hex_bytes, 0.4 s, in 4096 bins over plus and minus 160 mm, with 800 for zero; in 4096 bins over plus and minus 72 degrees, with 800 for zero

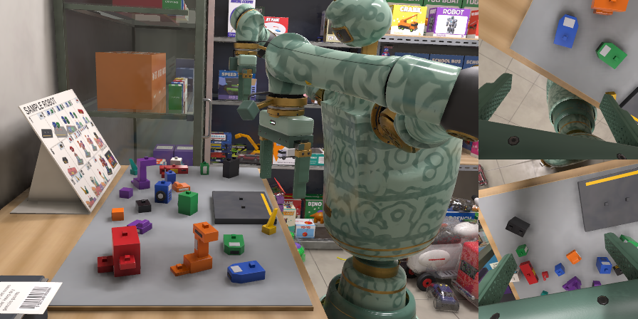R 19 136 1215, 0 100 0, 10 0 -99, 110. L 86 225 728, 1 100 0, -41 1 91, 110. Base. Camera 416, 1 25 97, 100 -5 0

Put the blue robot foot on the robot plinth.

80080080080080080000080080080080080080000098294D7DB
